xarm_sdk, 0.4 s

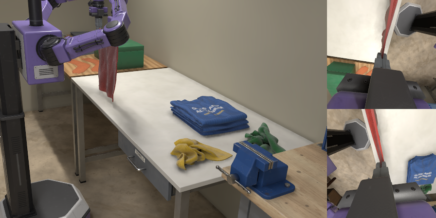R 424 -107 1160, -1 2 -100, 100 -1 -1, 4. L 429 182 1173, 0 -2 -100, -100 1 0, 3. Base. Camera -305 -1850 1546, 47 80 -37, 87 -49 5
right.set_servo_cartesian([424.1, -107.1, 1160.0, -179.6, -1.3, 89.5])
right.set_gripper_position(35)
left.set_servo_cartesian([429.1, 182.0, 1173.2, 179.8, -0.9, -90.6])
left.set_gripper_position(28)
base.move(0.0, 0.0, 0.0)

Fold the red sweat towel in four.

right.set_servo_cartesian([425.7, -112.1, 1159.2, -179.8, 0.0, 89.4])
right.set_gripper_position(0)
left.set_servo_cartesian([430.4, 186.5, 1173.7, 180.0, 0.0, -90.5])
left.set_gripper_position(22)
